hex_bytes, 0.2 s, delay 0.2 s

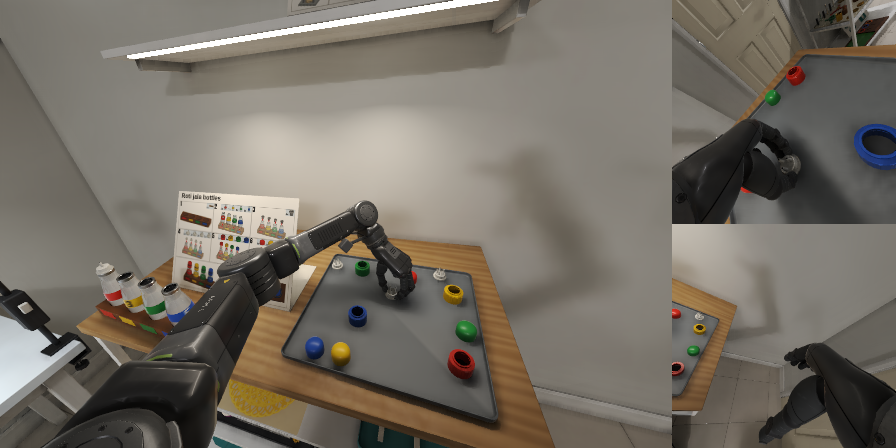R 373 103 112, 0 100 0, 64 0 77, 96, tips 15 -12 123, 21 106 124, 4 106 125, -13 107 122, -28 104 102. L 117 486 480, 0 100 -1, -81 0 59, 23, tips 15 -27 124, 24 -64 125, 7 -65 126, -10 -40 63, -21 -39 57. Base. Camera 510, -4 49 87, 100 7 0

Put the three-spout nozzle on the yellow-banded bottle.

80080080080080080000080080080080080080080080080080080080080080080080880476D800800800ED08047D97FB7F78107FA80180D7FA8018007E97FF7F87F3800800800
